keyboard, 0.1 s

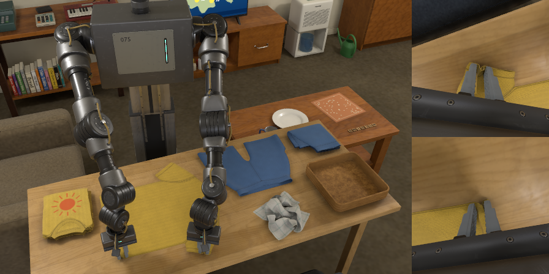R -293 1242 841, 0 100 0, -94 0 -34, 15. L -6 1242 861, 0 100 0, -98 0 19, 15. Base. Camera 2037, 0 64 77, 100 0 0

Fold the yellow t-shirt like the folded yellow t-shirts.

R> d1 x4 L> s1 x4
